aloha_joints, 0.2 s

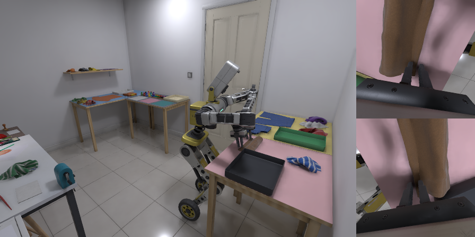R joints 101 12 -109 131 -105 80 41, 282 -23 784, 25 -4 -97, 95 -16 25, 16. L joints 109 46 -123 143 67 -68 0, 313 152 783, 25 -4 -97, -95 16 -26, 16. Torso joints 280. Base. Camera 482 -1255 1429, -49 81 -34, 86 51 -2
[1.907, 0.809, -2.152, 2.492, 1.165, -1.183, 0.007, 0.15, 1.761, 0.201, -1.900, 2.291, -1.830, 1.389, 0.721, 0.14, 0.280, 0.000, 0.000, 0.000]

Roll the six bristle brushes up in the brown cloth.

[1.911, 0.810, -2.147, 2.499, 1.171, -1.187, 0.010, 0.22, 1.763, 0.199, -1.897, 2.293, -1.827, 1.391, 0.724, 0.22, 0.280, 0.000, 0.000, 0.000]
